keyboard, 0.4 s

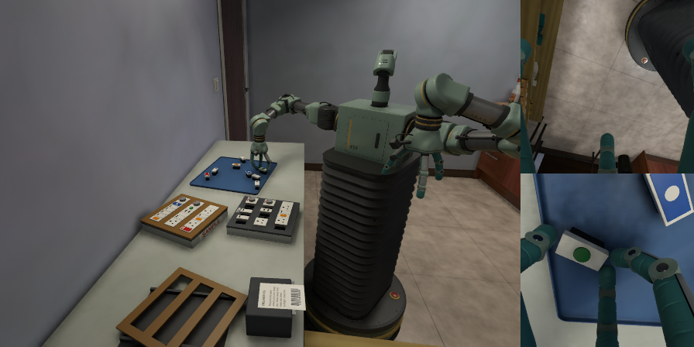R -12 625 1399, -1 100 1, -75 -1 66, 39, tips 0 -59 147, 10 6 147, -10 6 147. L 427 363 717, 0 100 0, -70 0 72, 142, tips 0 82 147, 71 -41 147, -71 -41 147. Base. Camera 658, -1 43 90, 100 1 0

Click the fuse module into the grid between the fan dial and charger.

R> x25 thumb 0 26 -1 index -14 -8 -9 middle 13 -8 -9
